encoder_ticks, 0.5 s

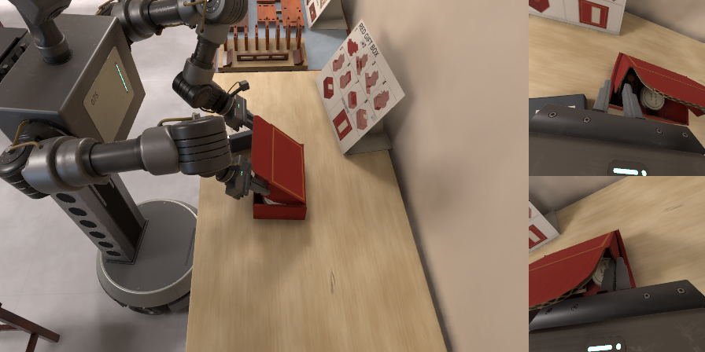R joints 107 0 -128 124 -74 -49 39, 540 -93 147, 75 6 -66, 1 -100 -8, 2. L joints 116 -11 -138 135 -75 -42 69, 499 134 168, 73 6 -68, 15 -99 7, 22. Torso joints 714. Base. Camera 599 -663 1028, -6 57 -82, 99 10 0
3262,2048,587,3455,1211,1494,2496,2,3369,1925,474,3586,1190,1567,2828,22,714,0,0,2048

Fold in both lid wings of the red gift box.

3260,2053,588,3452,1217,1498,2484,0,3381,2272,574,3485,1359,1731,2229,48,715,0,0,2048
